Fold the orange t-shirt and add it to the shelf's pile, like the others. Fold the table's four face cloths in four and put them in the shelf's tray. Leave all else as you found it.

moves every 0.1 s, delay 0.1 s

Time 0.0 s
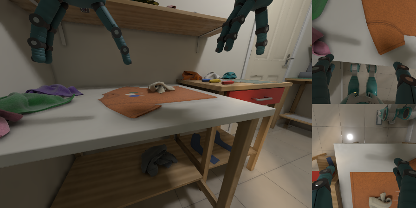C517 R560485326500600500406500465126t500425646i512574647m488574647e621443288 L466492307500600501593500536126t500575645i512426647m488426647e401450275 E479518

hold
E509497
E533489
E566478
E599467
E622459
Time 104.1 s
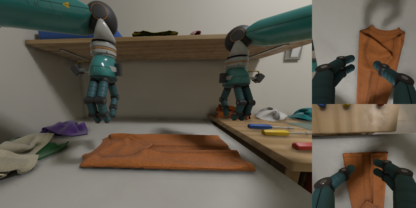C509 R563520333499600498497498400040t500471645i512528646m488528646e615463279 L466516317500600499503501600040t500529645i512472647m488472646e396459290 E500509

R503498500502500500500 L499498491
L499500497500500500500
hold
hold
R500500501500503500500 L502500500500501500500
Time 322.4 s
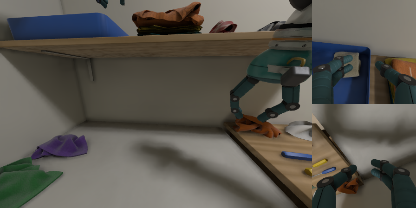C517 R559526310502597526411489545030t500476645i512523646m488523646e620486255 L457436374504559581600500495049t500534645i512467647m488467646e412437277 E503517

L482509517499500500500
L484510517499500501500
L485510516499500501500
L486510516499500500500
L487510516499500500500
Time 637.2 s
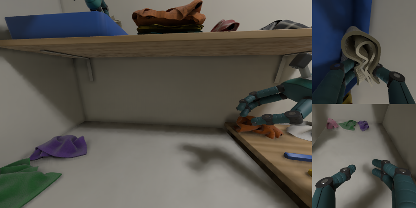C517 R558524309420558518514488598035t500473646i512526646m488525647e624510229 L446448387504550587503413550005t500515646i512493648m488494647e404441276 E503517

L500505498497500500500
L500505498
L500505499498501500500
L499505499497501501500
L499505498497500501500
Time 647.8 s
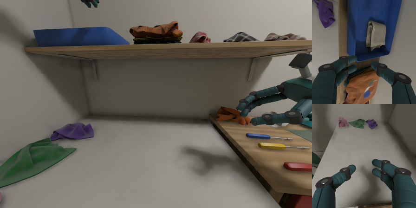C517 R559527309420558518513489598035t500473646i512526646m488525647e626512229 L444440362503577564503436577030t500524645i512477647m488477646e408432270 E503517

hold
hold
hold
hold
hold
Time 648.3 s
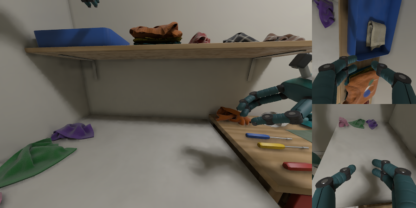C517 R559527309420558518513488598035t500473646i512526646m488525647e626512230 L444440362503577564503436577030t500524645i512477647m488477646e408432270 E503517

E508503
E531509
E560518
E580524
E579524
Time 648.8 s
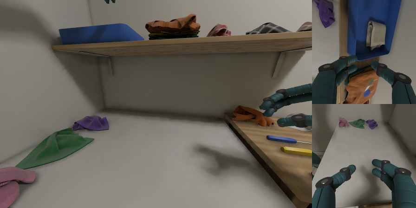C519 R566527305423558527525488596035t500473646i512526646m488525647e623512218 L458439371510577563512436576030t500524645i512477647m488477646e411432284 E515521

E556517
hold
hold
hold
hold
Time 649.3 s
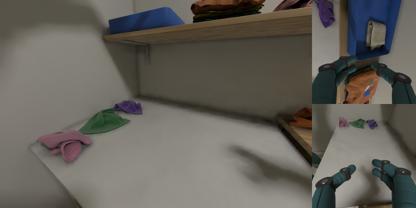C524 R588520282434558547551488585035t500473646i512526646m488525647e618505183 L503432375527577558533436569030t500524645i512477647m488477646e433425305 E526524

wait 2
L497502494499499499500t500503500i500497500m500497500
L494503488499497499500t500510500i500490500m500490500
L489504482499495498500
L487506478498494497500
L486508475497493497500
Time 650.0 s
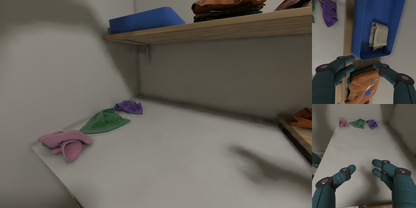C524 R588520282434558548551488585035t500473646i512526646m488525647e618505182 L500434369527577558528436572046t500533645i512469647m488469647e425426304 E526524

L485509474497493497500
L485510475498493497500
L485511477497492497500
L485513479497492496500
L486514482497493496500e479502493
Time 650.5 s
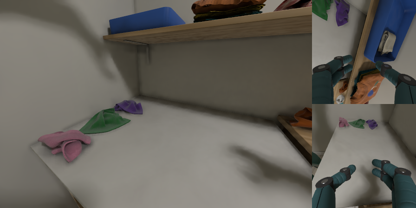C524 R588520282434558548551488585035t500473646i512526646m488525647e618505182 L492439356523578558513438577050t500534645i512467647m488467647e413428302 E526524

L488514484497493497500
L489514486497492497500
L489516489496491497500
L488518490496490497500
L487520491496490498500
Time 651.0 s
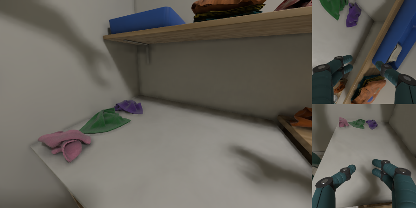C524 R588520282434558548551488585035t500473646i512526646m488525647e618505182 L485448348520580557496442582050t500534645i512467647m488467647e405430299 E526524

L487522491495490498500
L487524492495490497500
L487526493496490497500
L486528494496490498500
L486528495496490498500
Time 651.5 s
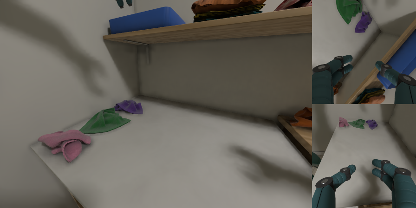C524 R588520282434558548551488585035t500473646i512526646m488525647e618505182 L477461343513583554477449583050t500534645i512467647m488467647e399434298 E526524

L486528497496489497500
L487528498496490497500
L487528499496490498500e492504496
L488529500496490498500
L489528502496490497500
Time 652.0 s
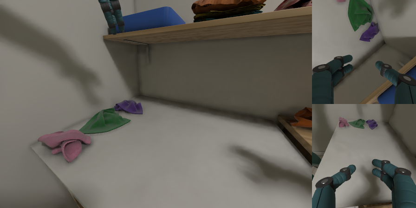C524 R588520282434558548551488585035t500473646i512526646m488525647e618505182 L470477342507586550459457580050t500534645i512467647m488467647e393437296 E526524

R500501500 L489528503495489497500
L490525504496489497500
L490525505497489497500
L490526505497488497500
L490526505497488498500
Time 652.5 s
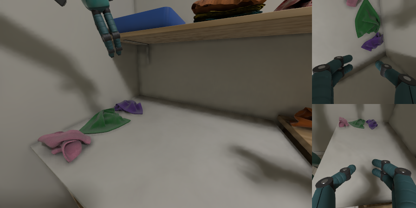C524 R588520282434558548551488585035t500473646i512526646m488525647e618505182 L464492344502590544441466573050t500534645i512467647m488467647e391442296 E526524

L490526506497488498500
L489526506496488497500
L489526505496489497500
L489526505497489497500
L489526506497488497500
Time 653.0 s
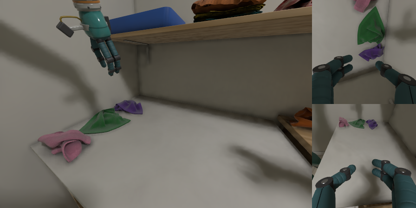C524 R588520282434558548551488585035t500473646i512526646m488525647e618505182 L458506347498593538424474560050t500534645i512467647m488467647e390447297 E526524

L489526506497488497500
L489524505497489497500
L490522505497490498500
L491517504498492498500e501502501
L494513503499495499500
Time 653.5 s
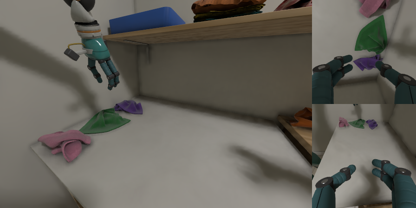C524 R588520282434558548551488585035t500473646i512526646m488525647e618505182 L452520350495595531412481544050t500534645i512467647m488467647e390450298 E526524

L497506502499497499500
hold
L500500500500500500500
hold
Lt500496500i500504500m500504500
L499501502500497499500t500488500i500512500m500512500
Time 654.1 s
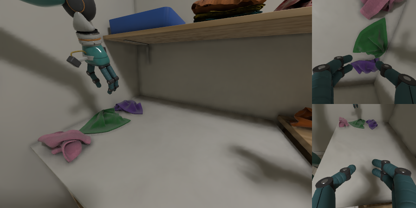C524 R588520282434558548551488585035t500473646i512526646m488525647e618505182 L451522350495595530410483540049t500534645i512467647m488468647e390450298 E526524

L498503504500494498500i500512500
L498504506501490497500t500497499i500503499m500503499
L497505508501488497500t500486496i500511497m500511497
L496506509501486496500t500497499i500503499m500503499
L496507510501485495500t500486496i500512497m500511497
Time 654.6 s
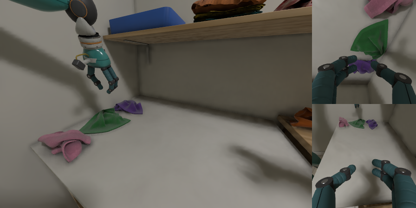C524 R588520282434558548551488585035t500473646i512526646m488525647e618505182 L449525354495595530403488522020t500518643i512481645m488481645e390452298 E526524

L495507510501485495500t500503503i500499502m500499502
L495508510500485496500t500496500i500503500m500503500
L496508510501484496500t500506503i500495502m500496502
L496507510501484495500t500504501i500497501
L496507510501485495500
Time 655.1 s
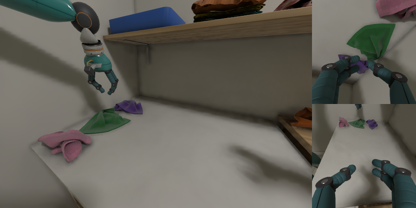C524 R588520282434558548551488585035t500473646i512526646m488525647e618505182 L447529360495595530400497492020t500519645i512481646m488482646e391454300 E526524

L495508509501485495500
L495508509501485496500
L496508510501485496500
L496509510501485495500
L496509509501484495500
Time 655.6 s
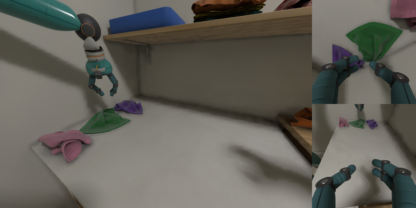C524 R588520282434558548551488585035t500473646i512526646m488525647e618505182 L445533365495595529407506464023t500521645i512480647m488481646e393457301 E526524

L496508509501484495500e504502503
L496508509501485495500
L496509509501485496500
L496510509500485496500
L496509509501485495500
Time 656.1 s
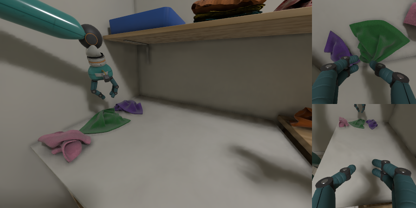C524 R588520282434558548551488585035t500473646i512526646m488525647e618505182 L442538370495596528422514439023t500521645i512480647m488481646e395460303 E526524

L496508509501485495500
L496509509501484496500
L496510509501484496500
L496510509501485495500
L496509508501485495500
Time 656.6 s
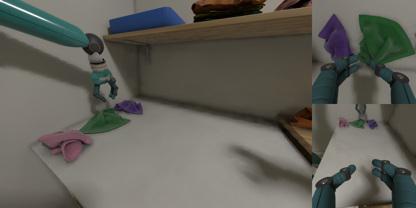C524 R588520282434558548551488585035t500473646i512526646m488525647e618505182 L440543375495596528445521419023t500521645i512480647m488481646e397464305 E526524

L496510508500485496500
L496510508500485496500
L497510508501485496500
L496510509501484496500
L496511509501484495500e507505503
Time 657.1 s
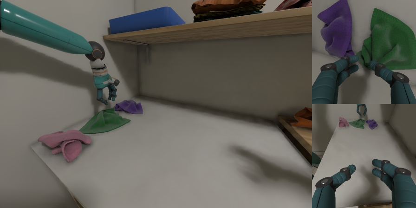C524 R588520282434558548551488585035t500473646i512526646m488525647e618505182 L438549379495596527473525407023t500521645i512480647m488481646e400468306 E526524

L496511508501485495500
L497510508501485496500
L497512507500485496500
L496510507501486496500
L496510507501487496500
